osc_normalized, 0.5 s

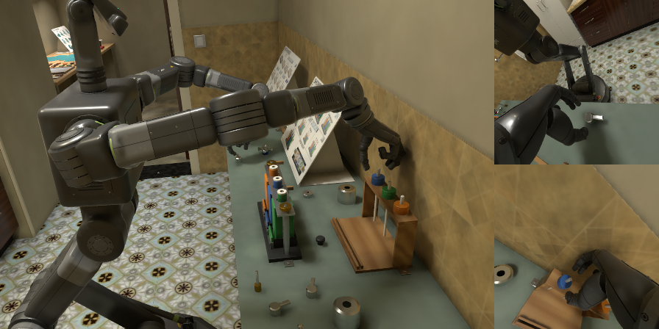R 695 -86 1012, 0 0 -100, 100 0 0, 44, tips 15 17 124, 24 76 125, 6 77 125, -10 40 66, -22 39 59. L 361 409 877, 0 0 -100, 82 57 0, 46, tips 15 -17 124, 24 -77 126, 6 -77 125, -10 -40 66, -21 -39 60. Base. Camera 315 -964 1470, 5 90 -43, 99 -8 -7

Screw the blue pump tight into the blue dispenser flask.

[0.020, 0.030, -0.148, 0.000, 0.000, 0.000, 0.12, -0.001, 0.010, 0.000, 0.000, -0.007, 0.000, 0.000, -0.007, 0.000, -0.004, -0.001, 0.003, 0.005, -0.001, 0.000, 0.000, 0.000, 0.000, 0.000, 0.000, 0.000, 0.03, 0.000, 0.000, 0.000, 0.000, 0.000, 0.000, 0.000, 0.000, 0.000, 0.000, 0.000, 0.000, 0.000, 0.000, 0.000, 0.000, 0.000, 0.000]
